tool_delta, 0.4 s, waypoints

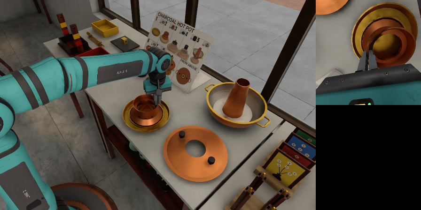R -6 670 662, -1 100 0, -96 -1 -29, 5. Camera 1545, 0 72 69, 100 1 0

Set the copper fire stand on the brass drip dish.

R500500501500500500519
